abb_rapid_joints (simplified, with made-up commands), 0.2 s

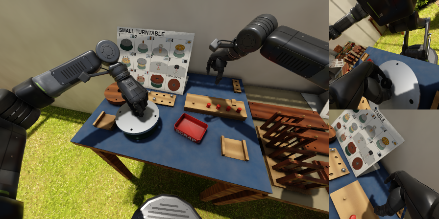R joints 107 37 -87 84 76 -67 33, 641 -153 152, 0 0 -100, 96 29 0, 48, tips 15 4 125, 15 89 125, 7 44 74, -10 40 66, -22 39 59. L joints 92 43 -75 90 121 -93 -76, 458 158 91, 0 0 -100, 59 81 0, 24, tips 15 -20 124, 15 -74 126, 6 -44 74, -10 -41 66, -21 -39 60. Torso joints 187. Base. Head 6 40. Camera 156 9 465, 65 8 -76, 10 -100 -2
T_ROB_R: MoveAbsJ [107.3,37.0,-86.6,83.7,76.3,-67.1,32.7], v10, fine, tool0;
T_ROB_R: g_MoveTo 47.6;
T_ROB_R: Set_thumb [14.9,3.9,124.7];
T_ROB_R: Set_index [15.2,89.2,125.3];
T_ROB_R: Set_middle [6.6,43.8,74.5];
T_ROB_R: Set_ring [-9.9,40.5,65.9];
T_ROB_R: Set_little [-21.5,39.4,59.4];
T_ROB_L: MoveAbsJ [92.3,42.9,-74.7,89.7,121.2,-92.8,-76.3], v10, fine, tool0;
T_ROB_L: g_MoveTo 24.2;
T_ROB_L: Set_thumb [14.6,-19.7,124.2];
T_ROB_L: Set_index [14.8,-74.1,125.6];
T_ROB_L: Set_middle [5.8,-43.7,74.0];
T_ROB_L: Set_ring [-9.8,-40.6,66.2];
T_ROB_L: Set_little [-21.0,-38.8,59.7];
Set_torso [186.7];
Set_base [0.0,0.0,0.0];
Set_head [5.7,40.2];

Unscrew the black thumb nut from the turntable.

T_ROB_R: MoveAbsJ [107.3,36.9,-86.6,83.6,76.3,-67.1,32.7], v10, fine, tool0;
T_ROB_R: Set_thumb [15.2,4.5,124.6];
T_ROB_R: Set_index [15.3,89.1,125.2];
T_ROB_R: Set_middle [6.6,43.8,74.6];
T_ROB_R: Set_ring [-9.9,40.5,66.0];
T_ROB_R: Set_little [-21.3,39.4,59.1];
T_ROB_L: MoveAbsJ [92.3,42.9,-74.8,89.7,121.1,-92.8,-76.2], v10, fine, tool0;
T_ROB_L: g_MoveTo 16.7;
T_ROB_L: Set_thumb [14.6,-24.7,124.2];
T_ROB_L: Set_index [14.8,-67.9,125.6];
T_ROB_L: Set_middle [5.7,-43.9,74.3];
T_ROB_L: Set_ring [-9.9,-40.6,66.2];
T_ROB_L: Set_little [-20.7,-38.7,59.7];
